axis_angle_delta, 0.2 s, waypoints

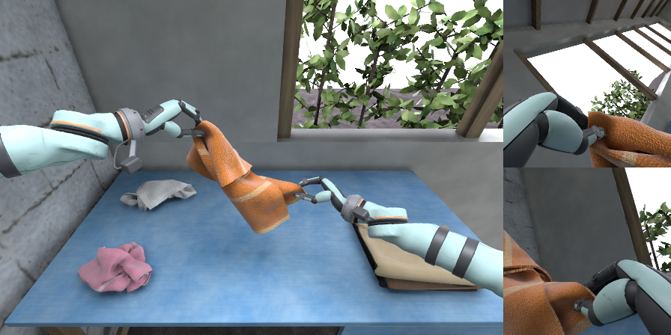R 563 -112 1102, 12 94 -32, 92 1 38, 0, tips 15 37 102, 18 47 105, 7 47 104. L 563 111 1274, 50 -55 -67, -46 48 -74, 0, tips 24 -37 103, 17 -48 106, 6 -41 102. Base. Head 0 32. Camera 105 0 1489, 83 0 -56, 0 -100 0

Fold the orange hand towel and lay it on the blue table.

right position: 0.1 -0.3 1.4; rotation: -0.53 -0.60 -0.60 6.6; thumb: 0.4 3.3 -2.2; index: -0.2 -2.6 -1.5; middle: -0.2 -1.2 -0.6
left position: 0.2 1.3 -1.7; rotation: -0.37 0.22 0.90 2.8; thumb: -0.4 -3.4 -2.4; index: -0.1 3.1 -1.8; middle: -0.2 0.8 -0.5
head: 0.1 0.1
